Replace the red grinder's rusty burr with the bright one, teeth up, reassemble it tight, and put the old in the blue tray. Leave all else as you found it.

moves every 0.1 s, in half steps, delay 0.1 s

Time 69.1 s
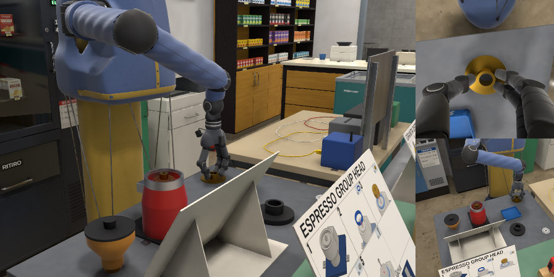C516 R506635615500600500570500571041t500468676i515532678m485532678e450502537

hold
R501496504
hold
hold
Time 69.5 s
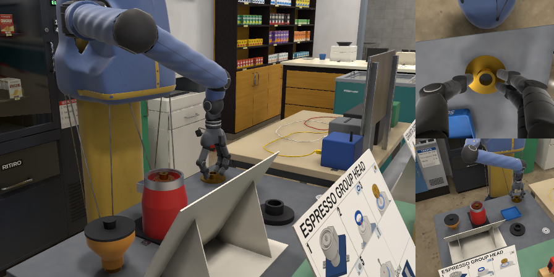C516 R506635616500600500570500571047t500464676i515534678m485534678e450502537

R500476500500504500500t500503501i500496500m500496500
R497454495500510500500t500504499i500496499m500496499
R487434472500526500500t500518495i500485496m500485496e461452475
R478426442500540500500t500506499i500496499m500496499
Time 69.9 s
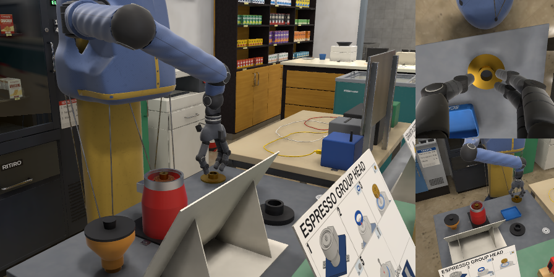C516 R505628614500600500574500567041t500468676i515531678m485531677e449499536

R470428419499546502500t500515496i500488497m500488497
R464438403499548502500t500491503i500506502m500506502
R461444398499550502500t500491503e390460456
R463444399499550502500e392458462
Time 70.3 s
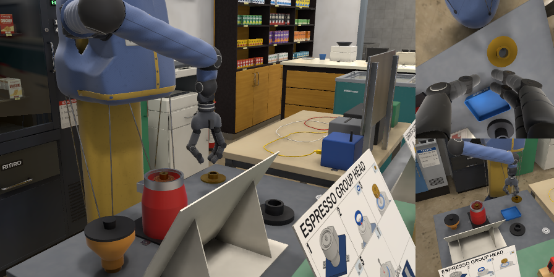C516 R498614595500600500593500537027t500475675i515525677m485525676e431488527

R465440399499548502500
R463442401499548502500
R463442399498548501500
R461444398498548501500e400472485
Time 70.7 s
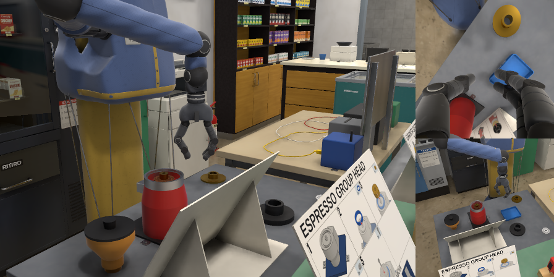C516 R490601573500600500600500500039t500468677i515530678m485530678e407480520

R461444398499548502500e405472491
R462448396499548502500e410478494
R462456394498548501500e416488496
R461466390498548501500e422494498
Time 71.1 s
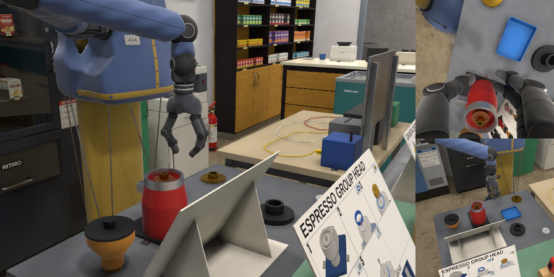C516 R481590549500600501593500464039t500468677i515530678m485530678e386474518

R459474390499548502500e428500499
R459482391498548501500e435498501
R464504403498550501500e458490503
R471528424498550501500e475498501
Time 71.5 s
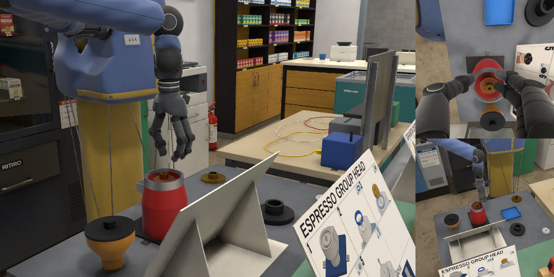C516 R472586525500600501574500433039t500468677i515530678m485530678e370473518

R483538456498538501500e486514498
R493538486498522499500e499522498
R500528500
R501520504498502499500
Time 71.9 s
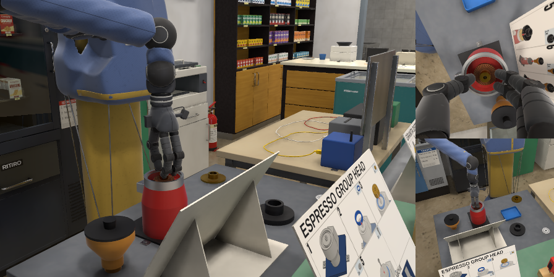C516 R469595516500600501556501417039t500468677i515530678m485530678e367475518

hold
R499502504
hold
hold
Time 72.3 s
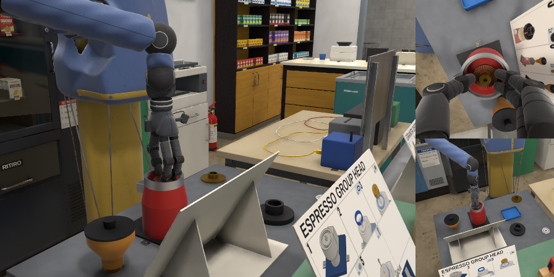C516 R469597516500600500555500417039t500468677i515530678m485530678e367476518

hold
R501494504t500505500i500496500m500496500
hold
Rt500505500i500496500
Rt500505500i500496500m500496500
Rt500505500i500496500m500496500
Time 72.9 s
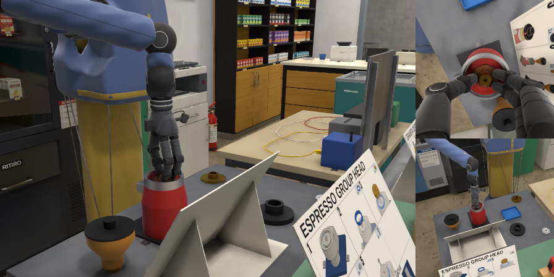C516 R469596517500600500555500417030t500474677i515526678m485526678e367476518

Rt500505500i500496500
Rt500505500i500496500m500496500
Rt500505500i500496500m500496500
Rt500500499i500496501
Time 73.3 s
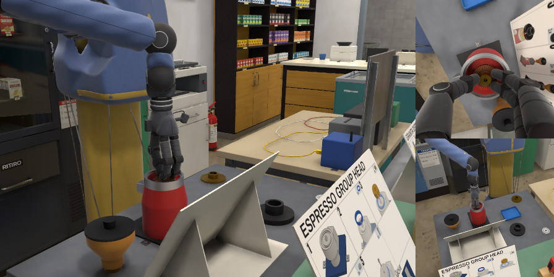C516 R469596517500600500555500417021t500479677i515522678m485523678e367476518

Rt500499499i500496500m500496500
Ri500495500m500496501
Ri500494500
Rm500495500
Rt500516494i500489495m500489495
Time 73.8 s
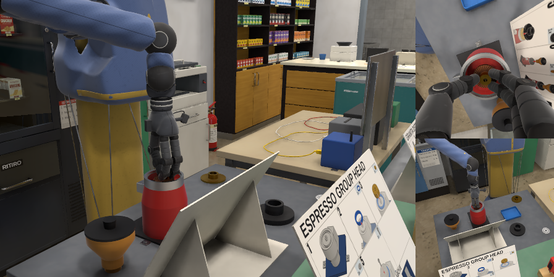C516 R469596516500600500555500417016t500478676i515516679m485517679e367476518

Rt500531485i500477489m500477489
R499498504500494500500t500542475i500468482m500469483
R499496504500460500500t500540476
R499494502498426499500i500467482m500469484e504490501
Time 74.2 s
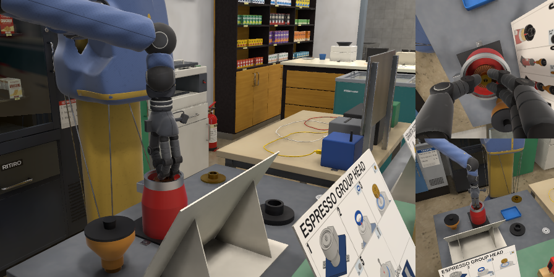C516 R469597517500600500565500424010t500482675i515514678m485514677e367476518

R500494500500410500500
R500494500500406500500e508486502
R502494501500406500500
R502494501500406500500
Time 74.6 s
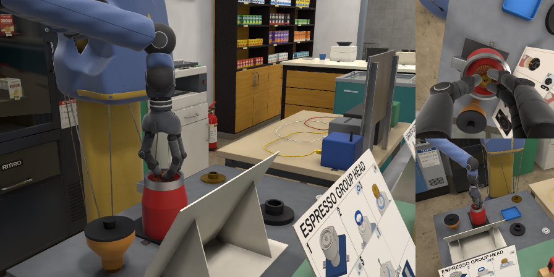C516 R469597516500600500597500475010t500482675i515514678m485514677e368473518

R502494501500406500500e506484502
R502494501500406500500
R502494501500404500500e508484502
R502494501500404500500
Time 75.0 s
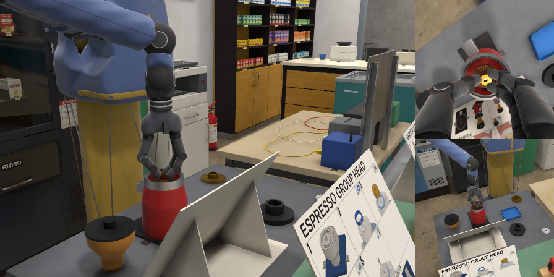C516 R469597516500600501585500553010t500482675i515514678m485514677e369469519

R504494501498404499500e512482503
R503494503498402499500
R503494503500402500500e512482503
R503494503500402500500
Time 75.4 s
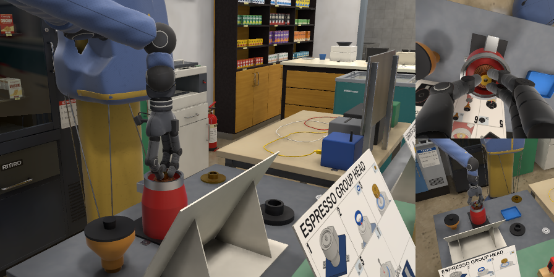C516 R469597516500600500536500593010t500482675i515514678m485514677e371466519

R503494503500402500500e512482503
R503494503500402500500
R503494503499402498500e511480505
R503494505499404498500
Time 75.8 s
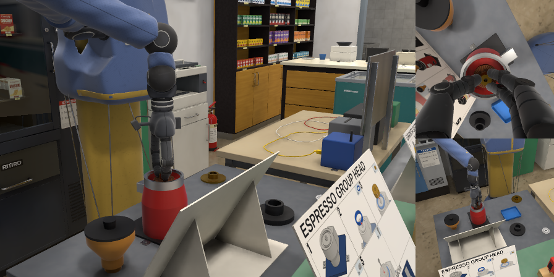C516 R469597516500600500455500589010t500482675i515514678m485514677e374460520

R503494505500404500500
R503494505500402500500e515482504
R503494505501402498500
R501494504501402498500e511476507
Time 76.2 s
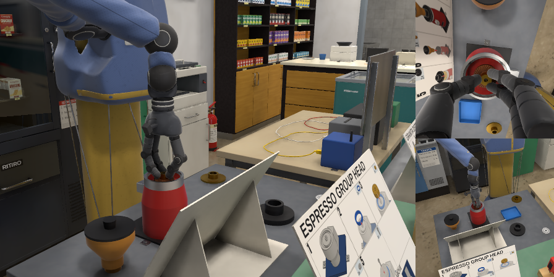C516 R470596516499600500410499544010t500482675i515514678m485514677e376456521

R501494504499402498500
R501494504498404499500
R501494504500404500500e515480506
R501494504500402500500
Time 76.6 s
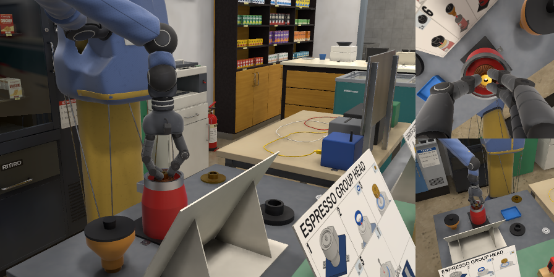C516 R470596516499600500404499473010t500482675i515514678m485514677e379451523

R499494504501402498500e514478508
R499494504501406498500
R499494504501410498500
R499494504500438500500
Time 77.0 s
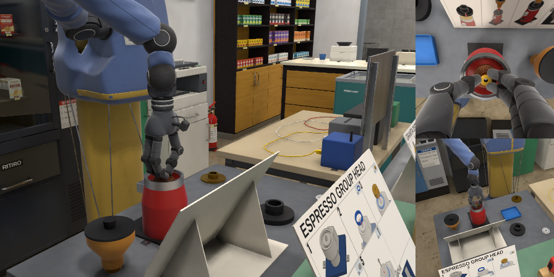C516 R470596517500600500446500416010t500482675i515514678m485514677e382445525

R499494502500476500500
hold
hold
R501494502500500500500t500525488i500479490m500481492e497512495
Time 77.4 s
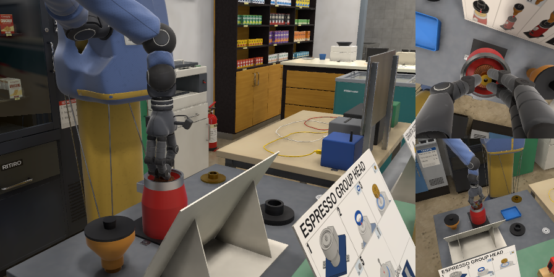C516 R469596517500600500463500407010t500482675i515514678m485514677e383443526

R501494502500498500500t500504499i500496499m500496499e494522492
Rt500499500i500501500m500501500e488524491
Rt500498500i500502500m500502500e488526491
R501496504500502500500t500497499i500503499m500503499e488526491
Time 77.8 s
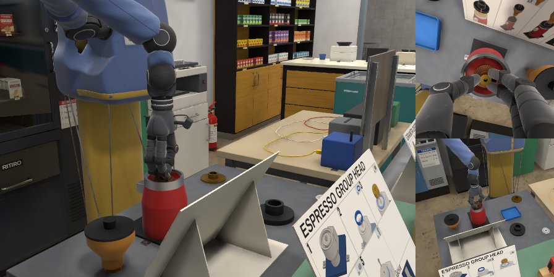C516 R469596517500600500464500407014t500479676i515516678m485516678e381446525

R501498504500508500500t500495500i500508500m500508500e482532489
R501498502500538500500t500492501i500511500m500510500e470568480
R501498502500572500500t500495501i500508500m500510500
R498498499500590500500m500505500
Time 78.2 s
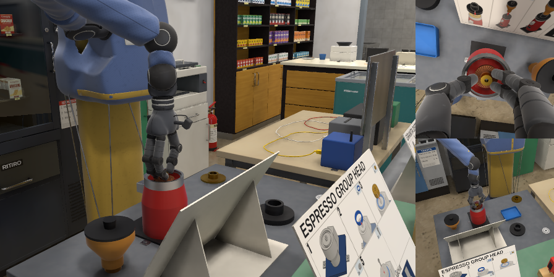C516 R470596517500600500439500420032t500472676i515526678m485526678e375457521

R499498502500594500500m500501500
R501498502500596500500
R501498502500598500500
R500496500499598502500e495522495
